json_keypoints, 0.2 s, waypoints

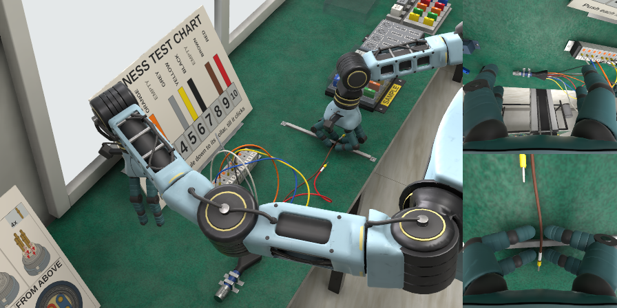R 394 -289 -5, 1 12 -99, 100 -5 0, 10, tips 19 -13 109, 19 13 109, -19 13 109, -19 -13 109. L 560 182 172, -31 -14 -94, 21 -97 8, 112, tips 19 66 131, 19 -66 131, -19 -66 131, -19 66 131. Base. Camera 16 854 1121, 36 -61 -70, -85 -52 1
{"right": {"points": [392.8, -302.8, 114.4, 379.0, -288.0, -4.8, 408.4, -289.6, -4.8], "thumb": [18.6, -12.8, 108.9], "index": [18.6, 12.9, 108.9], "middle": [-18.6, 12.7, 109.0], "ring": [-18.6, -13.1, 108.7]}, "left": {"points": [596.9, 199.0, 285.4, 574.0, 117.7, 177.7, 546.6, 246.1, 167.1], "thumb": [18.6, 66.1, 131.1], "index": [18.6, -66.1, 131.1], "middle": [-18.6, -66.1, 131.0], "ring": [-18.6, 66.1, 131.1]}, "base": [0.0, 0.0, 0.000]}

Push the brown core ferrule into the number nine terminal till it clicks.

{"right": {"points": [393.1, -297.3, 116.2, 383.6, -289.1, -3.6, 403.6, -290.2, -3.6], "thumb": [18.6, -7.8, 108.9], "index": [18.6, 7.9, 108.9], "middle": [-18.6, 7.8, 109.0], "ring": [-18.6, -8.1, 108.7]}, "left": {"points": [597.0, 198.8, 285.4, 574.1, 117.6, 177.6, 546.7, 246.0, 167.1]}, "base": [-0.1, -0.1, 0.000]}
